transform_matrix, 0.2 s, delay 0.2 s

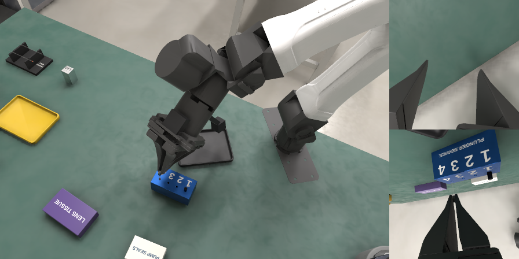R 355 -246 920, 61 48 -62, -63 77 -3, 5. L 387 218 967, -5 -4 -100, -1 100 -4, 75. Camera 382 -18 1409, -17 -52 -84, -98 19 8
right matrix: -0.470 -0.634 0.615 0.355 -0.411 0.773 0.483 -0.246 -0.781 -0.026 -0.624 0.920; gripper: 0.005
left matrix: -0.999 -0.012 -0.048 0.387 -0.010 0.999 -0.037 0.218 0.049 -0.036 -0.998 0.967; gripper: 0.075

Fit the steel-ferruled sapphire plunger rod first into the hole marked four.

right matrix: -0.475 -0.630 0.615 0.355 -0.395 0.777 0.491 -0.247 -0.787 -0.010 -0.617 0.906; gripper: 0.000
